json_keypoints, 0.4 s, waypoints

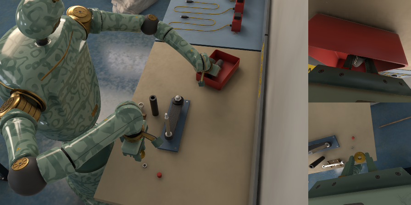R 448 -230 1080, 1 1 -100, -2 -100 -1, 33. L 612 401 842, 22 55 -80, -93 38 0, 31. Base. Camera 705 -656 1955, -24 57 -78, 96 25 -11
{"right": {"points": [446.6, -230.4, 1200.1, 448.1, -203.4, 1080.3, 447.0, -256.2, 1080.0]}, "left": {"points": [585.3, 334.8, 939.0, 588.2, 410.5, 842.5, 635.6, 391.2, 842.4]}, "base": [0.0, 0.0, 0.000]}

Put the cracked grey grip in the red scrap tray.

{"right": {"points": [447.5, -230.0, 1200.6, 448.9, -207.8, 1080.7, 448.5, -250.7, 1080.4]}, "left": {"points": [585.1, 336.8, 937.9, 582.6, 412.2, 839.6, 639.9, 388.2, 839.3]}, "base": [0.4, -0.2, 0.000]}
